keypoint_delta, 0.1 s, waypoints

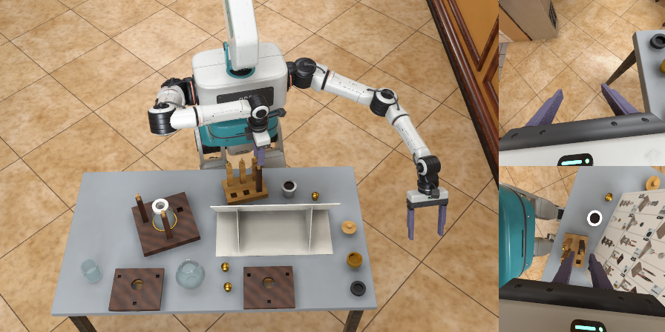R 4 1430 1158, 0 100 0, 27 0 -96, 36. L 585 1584 929, 7 86 -50, -99 0 -14, 96. Base. Camera 1655, -2 79 62, 100 2 0

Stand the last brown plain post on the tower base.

R499556499500500502501500502 L500500501 B500500500
